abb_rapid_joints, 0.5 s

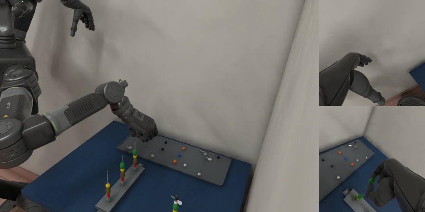R joints 106 108 -90 123 -114 72 -118, 359 -516 167, 12 14 -98, 75 -66 0, 3, tips 18 33 106, 18 58 108, 7 45 65, -10 42 58, -22 41 53. L joints 161 -11 -92 72 119 -115 104, 298 -96 469, 1 10 -99, -85 -52 -6, 96, tips 15 12 123, 21 -106 124, 4 -106 125, -13 -107 122, -28 -104 102. Torso joints 242. Base. Camera -30 -1173 693, 50 74 -45, 84 -54 6
T_ROB_R: MoveAbsJ [105.7,107.8,-90.2,122.9,-113.8,72.0,-118.1], vmax, fine, tool0;
T_ROB_R: g_MoveTo 3.4;
T_ROB_R: Set_thumb [17.9,33.1,106.4];
T_ROB_R: Set_index [18.3,58.4,107.9];
T_ROB_R: Set_middle [6.7,44.6,65.3];
T_ROB_R: Set_ring [-9.7,41.6,57.8];
T_ROB_R: Set_little [-21.7,40.7,52.6];
T_ROB_L: MoveAbsJ [160.8,-10.5,-92.2,71.9,118.6,-115.2,104.5], vmax, fine, tool0;
T_ROB_L: g_MoveTo 96.0;
T_ROB_L: Set_thumb [15.0,12.0,123.1];
T_ROB_L: Set_index [21.1,-105.7,124.2];
T_ROB_L: Set_middle [4.0,-106.2,125.3];
T_ROB_L: Set_ring [-12.5,-106.9,121.5];
T_ROB_L: Set_little [-28.1,-104.4,102.2];
Set_torso [241.5];
Set_base [0.0,0.0,0.0];

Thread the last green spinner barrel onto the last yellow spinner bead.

T_ROB_R: MoveAbsJ [106.8,128.3,-83.7,129.4,-110.9,77.8,-122.2], vmax, fine, tool0;
T_ROB_R: g_MoveTo 0.0;
T_ROB_R: Set_thumb [18.2,35.7,105.1];
T_ROB_R: Set_index [19.3,54.8,106.6];
T_ROB_R: Set_middle [6.8,44.7,65.2];
T_ROB_R: Set_ring [-9.8,41.0,58.2];
T_ROB_R: Set_little [-21.4,40.7,52.6];
T_ROB_L: MoveAbsJ [161.2,-10.6,-92.0,71.3,118.5,-115.6,104.1], vmax, fine, tool0;
Set_torso [238.5];
